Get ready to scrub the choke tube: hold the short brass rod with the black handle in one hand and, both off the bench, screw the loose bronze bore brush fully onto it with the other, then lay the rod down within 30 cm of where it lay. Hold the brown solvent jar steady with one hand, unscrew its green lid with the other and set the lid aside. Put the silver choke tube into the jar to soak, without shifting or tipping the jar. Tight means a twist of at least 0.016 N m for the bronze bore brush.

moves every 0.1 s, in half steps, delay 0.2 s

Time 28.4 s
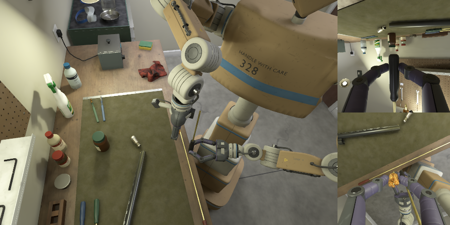C554 R515636337500600500525500597016t500483645i500516646e511553393 L533687343404525515485500401013t500515645i500486646e640639308

R556398524502476500500e568442526
R554408525502478500500e568448528
R546424523502480498500
R531456516502486498500
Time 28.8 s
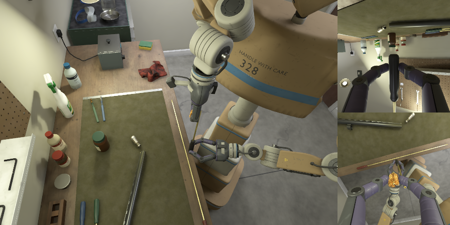C554 R527613341499600500506500600016t500483645i500516646e525539399 L533687343404525515485500401013t500515645i500486646e640639308

R513496509
R502514506
R500510504
hold
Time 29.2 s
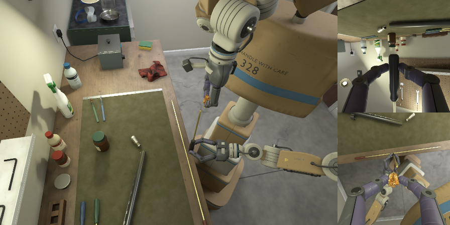C554 R532607343500600501498499600016t500483645i500516646e528537401 L534687343404525515485500401013t500515645i500486646e640639308

hold
hold
hold
hold
